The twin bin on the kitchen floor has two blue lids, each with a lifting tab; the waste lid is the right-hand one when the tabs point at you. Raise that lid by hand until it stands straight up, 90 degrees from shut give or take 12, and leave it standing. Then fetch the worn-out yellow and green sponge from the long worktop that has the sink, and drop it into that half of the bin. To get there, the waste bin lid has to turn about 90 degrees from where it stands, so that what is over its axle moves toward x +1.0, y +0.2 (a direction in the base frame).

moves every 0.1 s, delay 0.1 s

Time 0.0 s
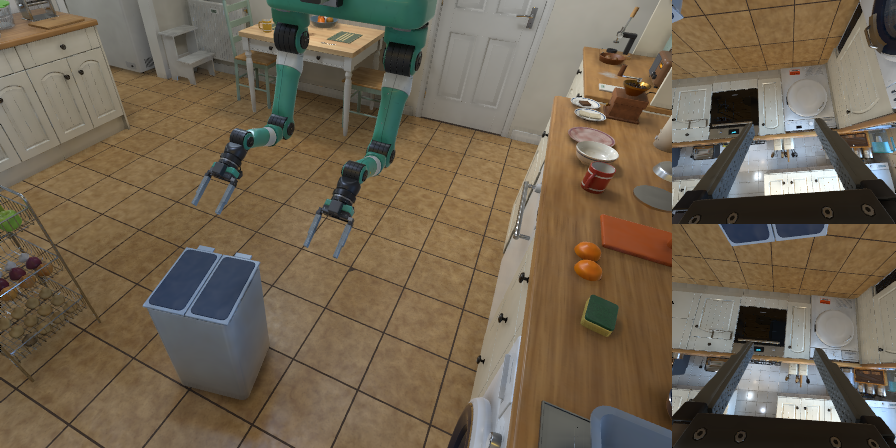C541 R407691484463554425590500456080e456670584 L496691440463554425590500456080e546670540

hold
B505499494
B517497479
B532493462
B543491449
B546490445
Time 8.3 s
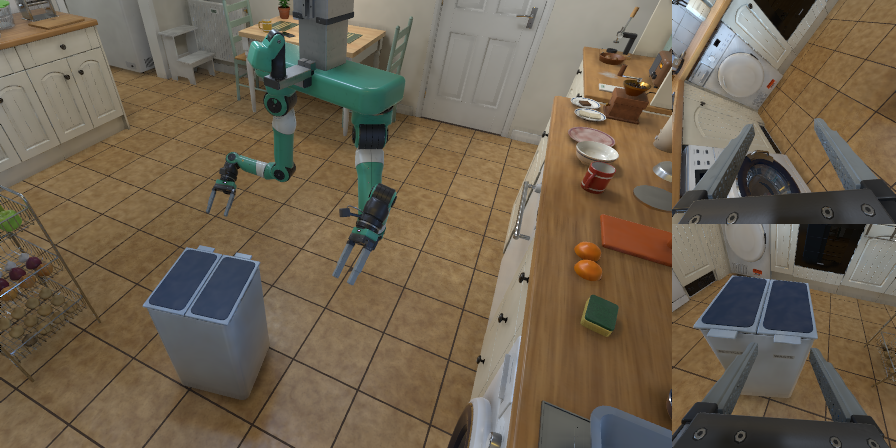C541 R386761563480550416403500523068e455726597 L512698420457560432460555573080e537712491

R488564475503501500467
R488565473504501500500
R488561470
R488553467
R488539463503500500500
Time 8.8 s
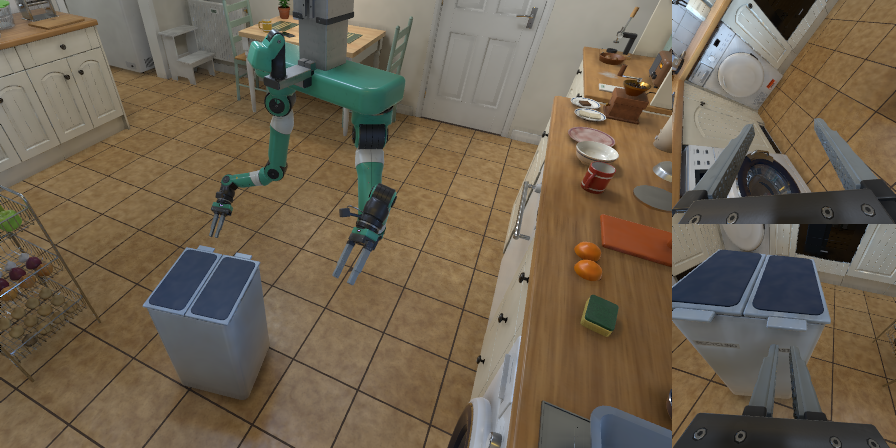C541 R382784553481552417403500523014e445725598 L512698420457560432460555573080e537712491

R489523463
R492502469
R495484478
R497468488
R498457493
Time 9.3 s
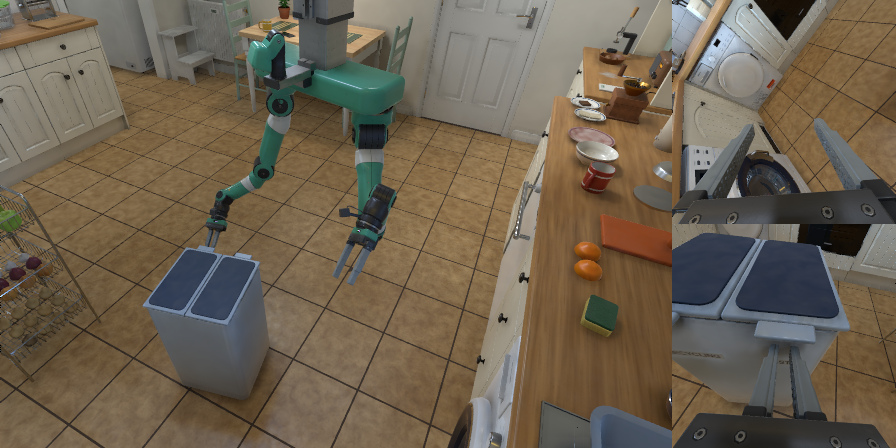C541 R377795539481554418403500522014e436723595 L512698420457560432460555573080e537712491

R497445490498500500500
R496437484497500500500
R495432476496500501500
R494432470495500501500
R492434464495500501500
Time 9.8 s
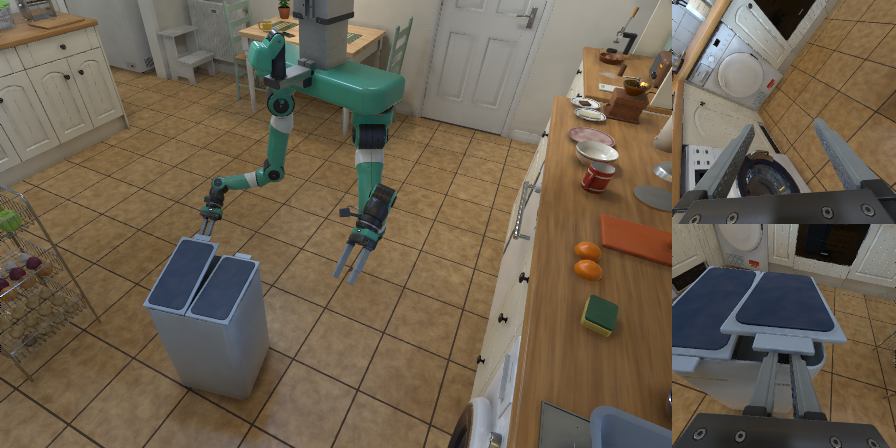C541 R376773534480554418403500523014e445725595 L512698421457560432460555573080e537712491

R491436460495500501500
R490438456494499501500
R488440450494499501500
R487443445494499501500
R488445448494500501500
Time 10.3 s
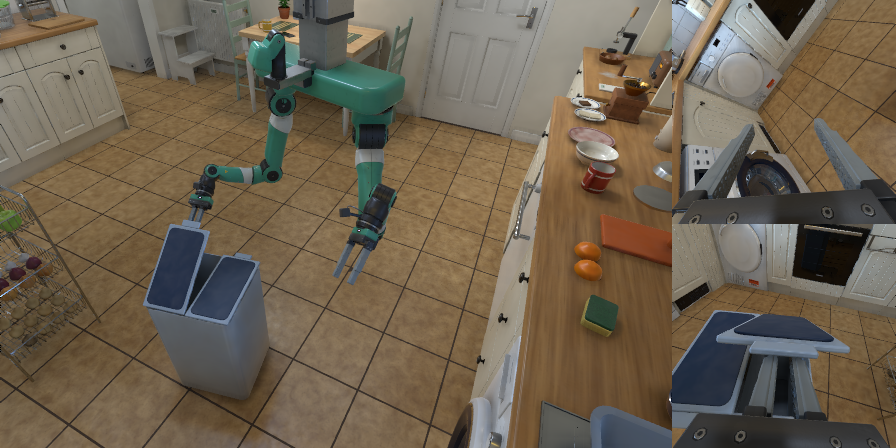C541 R372748519480548415403500523014e441724591 L512698420457560432460555573080e537712491

R488449447494500502500
R487452443494500502500
R486456440494500502500
R486462438494500501500
R486468436495500501500
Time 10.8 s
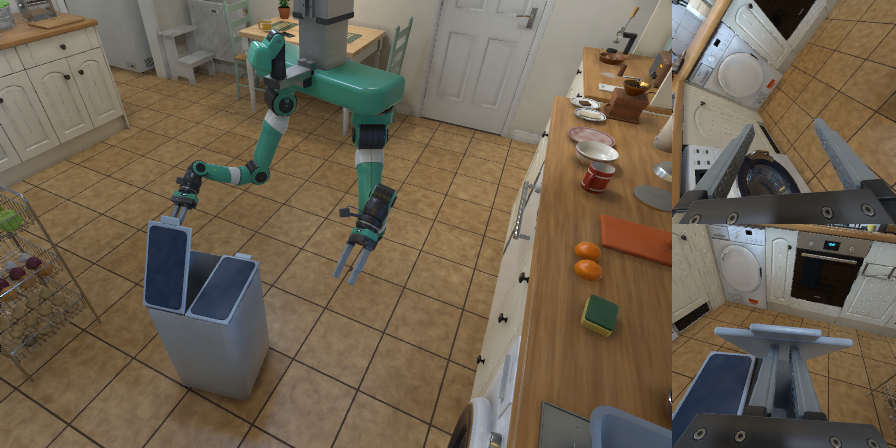C541 R367727496479541411403500523014e429719581 L512698420457560432460555573080e537712491

R486474436495500501500
R486481440
R487487446497500501500
R489492452
R491495460
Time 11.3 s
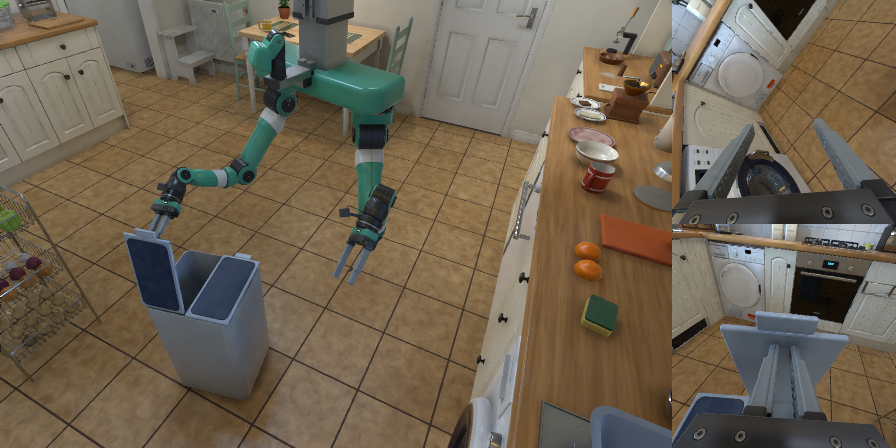C541 R361717471479536409403500522014e419709566 L512698420457560432460555573080e537712491

R493497473
hold
R498501496500501500500
hold
hold
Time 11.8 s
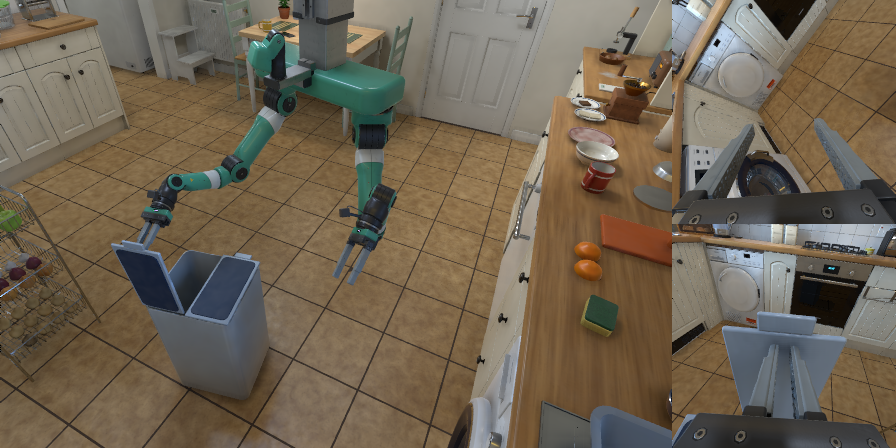C541 R358715460479535409403500522014e415701558 L512698420457560432460555573080e537712491

hold
R503500514
R508502528500500500509
R517509540499502501500
R526517544498503501522
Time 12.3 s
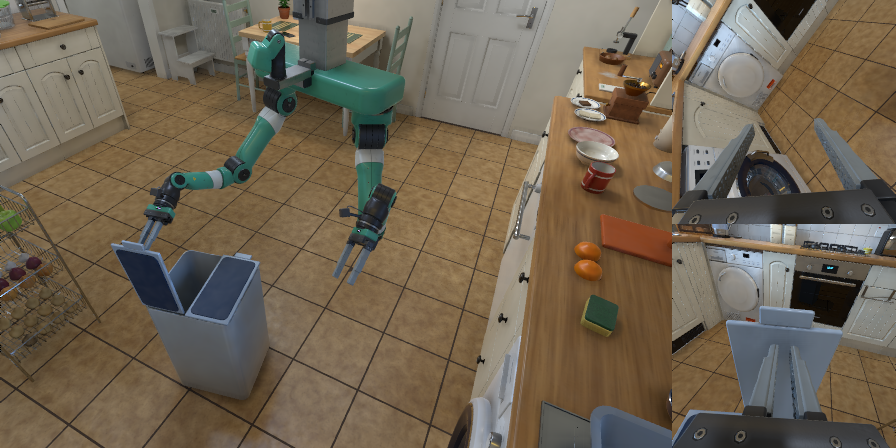C541 R359715464478535409403500523014e416704561 L512698420457560432460555573080e537712491

R535523544497505501500
R542524542497506501513
R546521542496507501500
R548516543496506502513
R548510545495506502500
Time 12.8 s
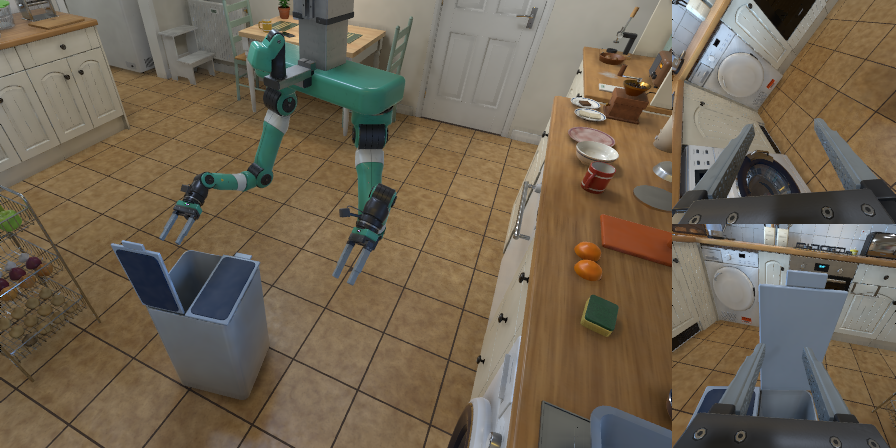C541 R375724483470531410405499531056e434720576 L512698420457560432460555573080e537712491

R547504546495506502511
R547497546495506502500
R544491545495505502507
R538488540495504502500
R530488533496503501500
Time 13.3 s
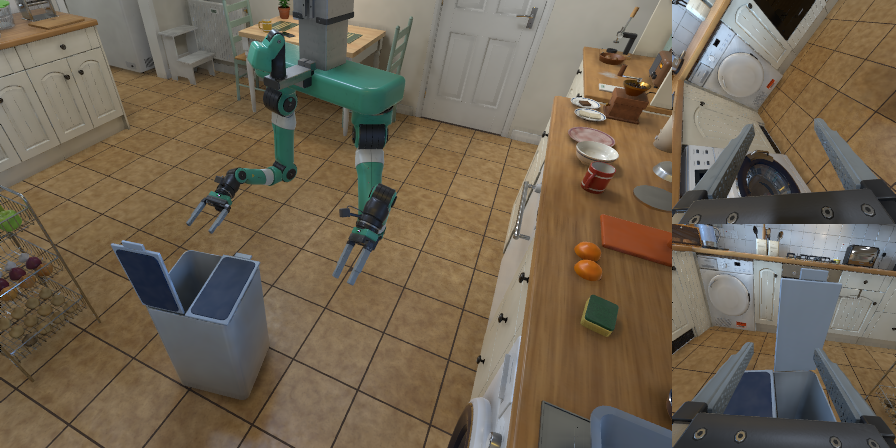C541 R393724501462524411408499539080e456726596 L512698420457560432460555574080e537712491

R519491521
hold
R504498503
hold
hold
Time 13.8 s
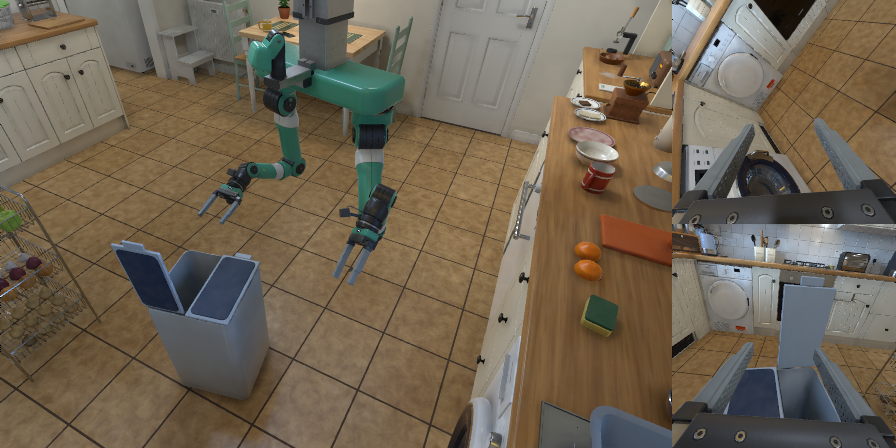C541 R400721508460521411409499541080e465725605 L512698420457560432460555573080e537712491

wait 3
R500496500e501496501 L500497500e500496500
R500490500e501490501 L500490500e500490500
R500482500e501482501 L500482500e500482500
R500475500e500476500 L500474500e500475498
R500468500e499473499 L500468500e500470495
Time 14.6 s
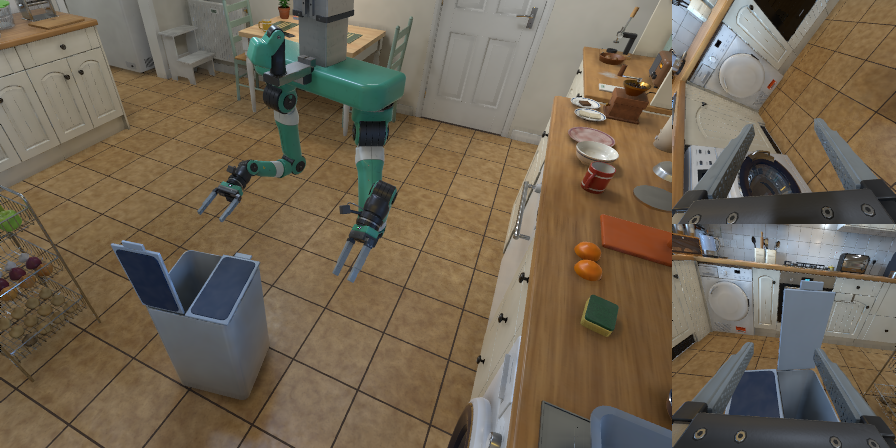C541 R400718508460521411409499541080e465722605 L512694420457560432460555573080e537710491

R500466500e499472499 L500467500e500469495
R500468500e499472499 L500469500e500470497
R500471500e500472500 L500471500e500471499
R500473500e500472501 L500472500e500472500
R500473500e501472501 L500473500e500472500
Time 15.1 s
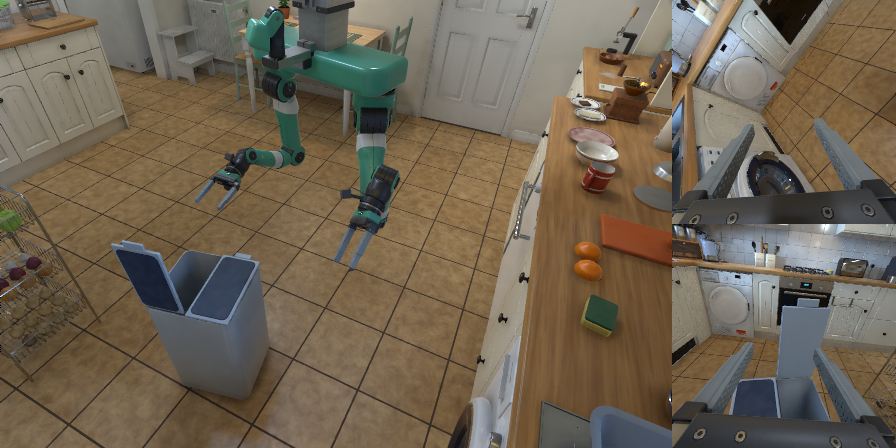C541 R400706508460521411409499541080e465711605 L512682420457560432460555573080e537698490

R500472500e500472501 L500472500e500472500
R500472500e500472500 L500472500e500472500
R500472500e500472500 L500473500e500472500
R500473500e500472500 L500473500e500473500
R500474500e501472501 L500474500e500473501
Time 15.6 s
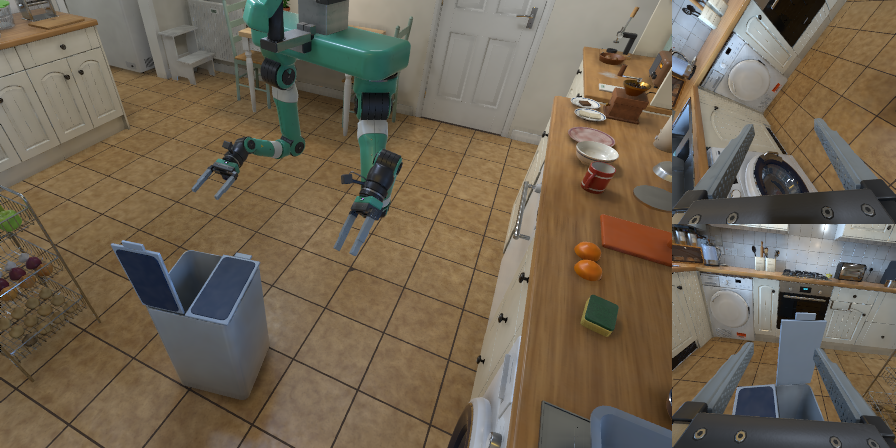C541 R400694508460521411409499541080e465700605 L512671420457560432460555573080e537686490

R500478500e502472502 L500478500e500475504
R500484500e502478502 L500485500e499482505
R500492500
hold
hold
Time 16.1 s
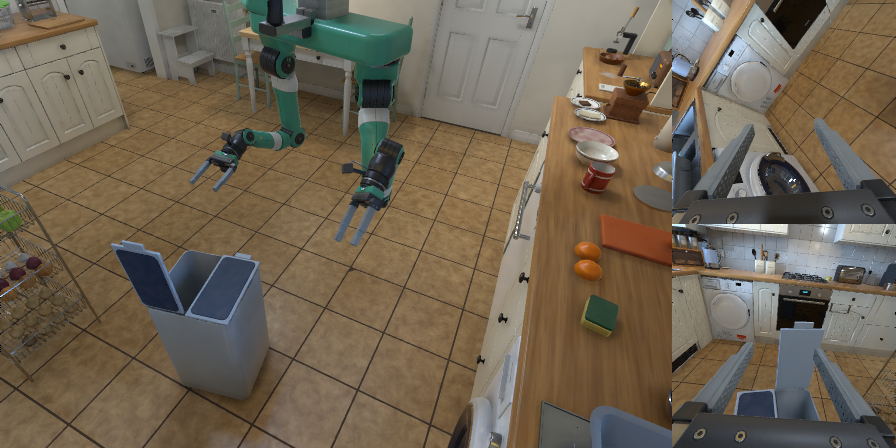C541 R400686508460521411409499541080e465690606 L512663420457560432460555574080e537678491

hold
B500502502
L500499500 B499509508
B499520517
B499531527
B499541536
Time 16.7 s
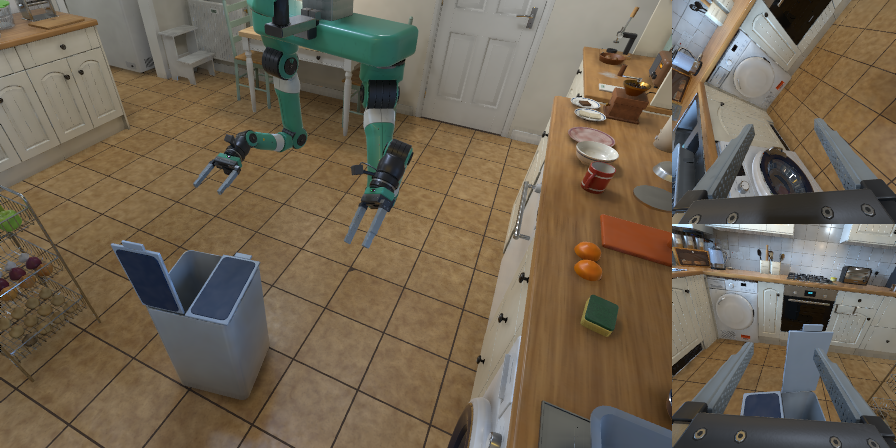C541 R406686502463521410407499538080e467690602 L521663418460560431458555572080e542678490

B498550543
B498557549
B497562554
B497565557
B496567558
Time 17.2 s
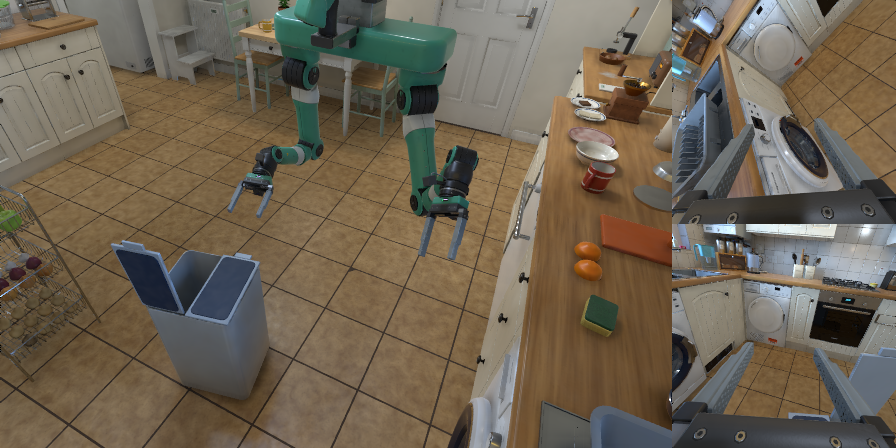C541 R443686471480521404402499521080e484690582 L571663409472560425446555563080e577677484

B496567558
B496565557
B497561553
B498555548
B498547541
